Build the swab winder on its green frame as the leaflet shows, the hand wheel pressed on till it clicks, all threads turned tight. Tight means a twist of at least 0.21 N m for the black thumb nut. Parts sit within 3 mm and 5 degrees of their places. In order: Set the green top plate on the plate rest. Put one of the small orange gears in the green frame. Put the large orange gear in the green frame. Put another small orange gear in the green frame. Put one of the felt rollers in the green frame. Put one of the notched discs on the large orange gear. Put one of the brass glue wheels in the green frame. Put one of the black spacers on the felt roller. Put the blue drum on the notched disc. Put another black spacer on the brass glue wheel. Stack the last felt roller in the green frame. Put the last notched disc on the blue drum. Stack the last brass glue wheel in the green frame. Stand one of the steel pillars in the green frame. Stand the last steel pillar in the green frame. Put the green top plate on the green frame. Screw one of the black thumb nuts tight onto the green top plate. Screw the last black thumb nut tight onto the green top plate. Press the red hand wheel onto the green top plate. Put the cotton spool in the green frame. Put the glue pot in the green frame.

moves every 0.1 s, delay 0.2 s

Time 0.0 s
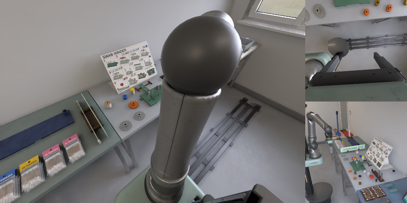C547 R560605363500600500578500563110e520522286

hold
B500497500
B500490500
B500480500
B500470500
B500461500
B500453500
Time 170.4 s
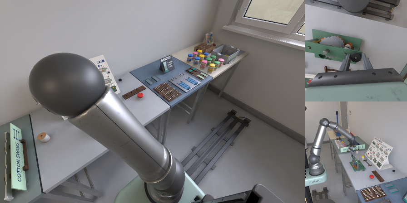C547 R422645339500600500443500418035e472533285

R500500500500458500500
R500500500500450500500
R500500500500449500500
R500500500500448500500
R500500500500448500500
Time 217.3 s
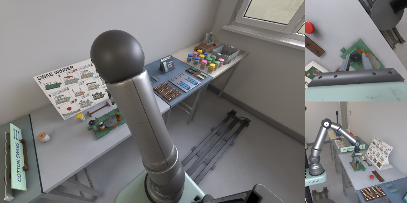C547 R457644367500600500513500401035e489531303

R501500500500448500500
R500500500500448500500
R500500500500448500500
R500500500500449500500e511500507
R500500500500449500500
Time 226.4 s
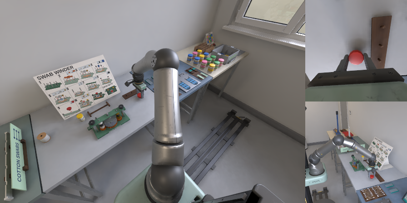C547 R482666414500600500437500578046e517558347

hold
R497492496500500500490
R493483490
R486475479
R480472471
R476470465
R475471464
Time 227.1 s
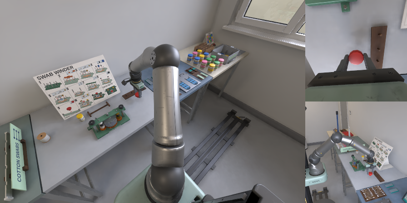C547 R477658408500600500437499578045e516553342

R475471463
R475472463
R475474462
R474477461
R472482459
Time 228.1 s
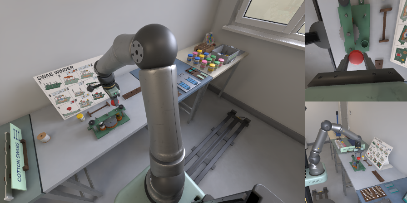C547 R448635366500600500437500578045e506531313

R486504479
R493504490
hold
hold
R500500500
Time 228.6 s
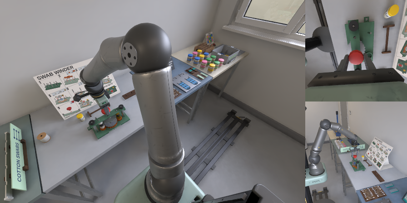C547 R440636353500600500437500578045e502530308

hold
R500501500
R500504500
R500508500
R500510500
R500510500
R500510500
R500510500
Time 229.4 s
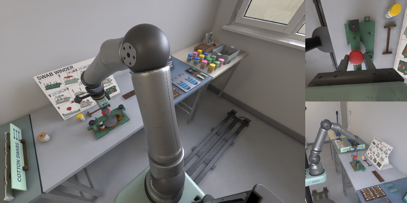C547 R440639353500600500437500578045e501530309

R500511500
R500514500
hold
hold
R500510499
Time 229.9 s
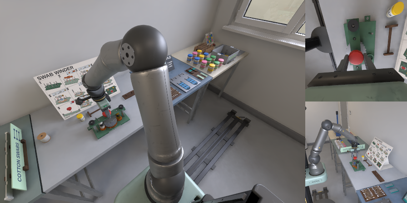C547 R439642354500600500437500578045e500531311

R500505499
R500502499
R500498499
hold
hold
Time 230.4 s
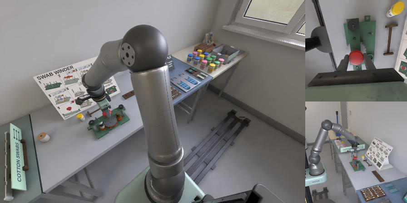C547 R440642353500600501437500578045e501531310

R499498499499500500510
hold
hold
hold
hold
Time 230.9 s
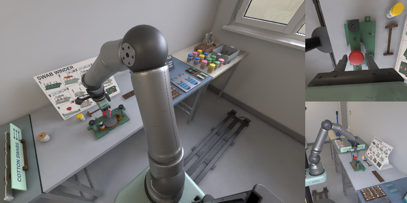C547 R439641353500600500437500578055e501531310

hold
R500491500
R498482500
R491481497
R482488495500500500504
R471499492
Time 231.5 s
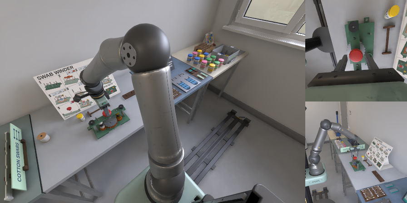C547 R439636353500600500437500578055e502530309

R463509489
R456512488e475515518
R453510487e472517517
R452509487e469518513
R452510486e467519510
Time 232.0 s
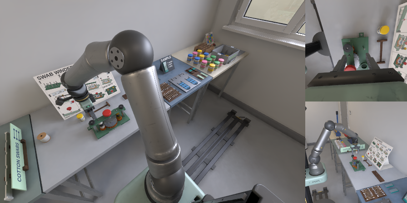C547 R420638348500600500437500578059e493534313

R452510486e466520508
R453511486e465522506
R453511487e465524504
R453511487
R452511487
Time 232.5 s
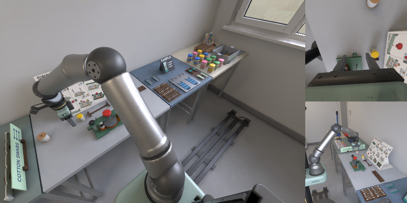C547 R394643340500600500437500578059e475545319

R452512486
R453512487
R454511487
R455511487
R458510488
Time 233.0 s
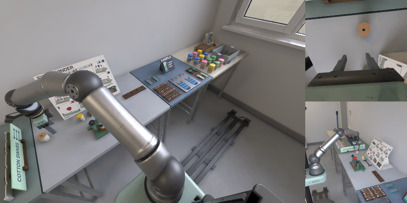C547 R367649333500600500437500578059e454562318

R468508491
R479505494
R490502498
hold
hold
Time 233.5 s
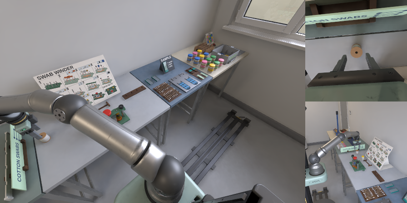C547 R350654328500600500437500578059e438580311

hold
hold
R499507500500500500497
R499514500
R500519500
R500518500
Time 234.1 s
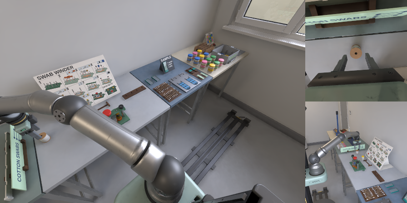C547 R350655328500600500437500578056e437581311

R500513500
R500506500
R500502500
hold
R500500500500500500497
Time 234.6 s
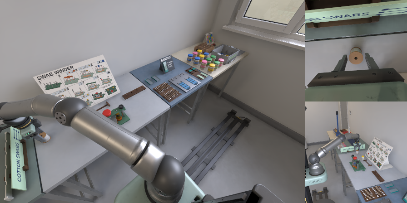C547 R350662328500600500437500578056e437584312

R500499500500500500496
R500500500500500500497
hold
R500500500500500500497
hold
